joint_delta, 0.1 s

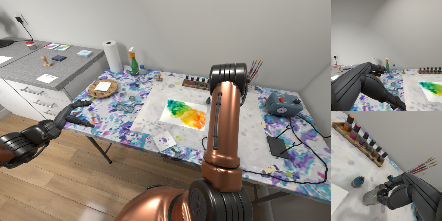R joints 21 44 -43 80 31 13 -12, 437 -647 89, 0 1 -100, 51 -86 0, 14, tips 13 26 104, 20 51 105, 5 54 105, -8 36 47. L joints -18 19 -26 124 102 49 -99, 479 57 284, 7 -79 -60, -92 18 -35, 81, tips 13 10 103, 18 -89 104, 3 -89 105, -11 -90 102. Torso joints 51. Camera 48 -37 678, 58 -32 -75, -48 -88 0

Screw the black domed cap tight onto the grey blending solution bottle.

R409588338482534554680486t502523491i499492497m500488495r500500500 L499500500499500499501500
